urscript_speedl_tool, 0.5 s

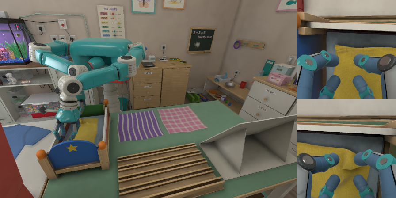R -371 422 577, -18 95 -25, 48 31 82, 30, tips 0 -22 123, 22 0 123, 0 22 123, -22 0 123. L -326 419 409, -18 95 -27, -86 -1 52, 29, tips 0 22 123, 22 0 123, 0 -21 123, -22 0 123. Base. Camera 546, 1 50 87, 100 -3 0

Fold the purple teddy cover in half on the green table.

speedl(in_tool([0.016, -0.035, -0.100, -0.02, -0.03, 0.00]), a=5) # right
rq_move(195) # right
set_thumb([0.000, 0.000, 0.000]) # right
set_index([0.000, 0.000, 0.000]) # right
set_middle([0.000, 0.000, 0.000]) # right
set_ring([0.000, 0.000, 0.000]) # right
speedl(in_tool([0.015, 0.002, -0.105, 0.01, -0.03, 0.00]), a=5) # left
rq_move(196) # left
set_thumb([0.000, 0.000, 0.000]) # left
set_index([0.000, 0.000, 0.000]) # left
set_middle([0.000, 0.000, 0.000]) # left
set_ring([0.000, 0.000, 0.000]) # left
set_base([0.000, 0.000, 0.000])
